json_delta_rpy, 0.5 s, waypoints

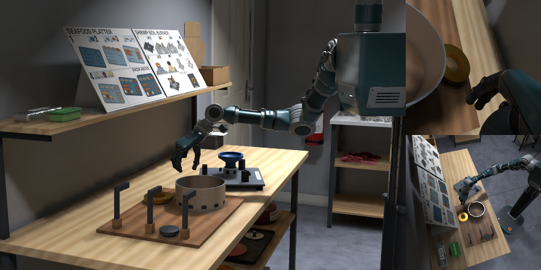R 541 -408 926, 8 -11 -99, 90 43 2, 45, tips 15 15 125, 24 75 126, 6 76 125, -10 40 66, -21 39 60. Base. Camera 590 1384 1390, -6 -98 -19, -100 6 0

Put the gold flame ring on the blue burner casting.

{"arm": {"position": {"x": 77.9, "y": 67.3, "z": -33.5}, "rotation": {"roll": 0.4, "pitch": -0.4, "yaw": 20.5}, "grip": 0.41, "thumb": {"thumb_x": 0.5, "thumb_y": 4.2, "thumb_z": 0.0}, "index": {"index_x": 0.5, "index_y": -1.2, "index_z": -0.5}, "middle": {"middle_x": 0.0, "middle_y": -1.1, "middle_z": -0.1}, "ring": {"ring_x": 0.0, "ring_y": 0.0, "ring_z": 0.2}, "little": {"little_x": 0.0, "little_y": 1.0, "little_z": 0.0}}}
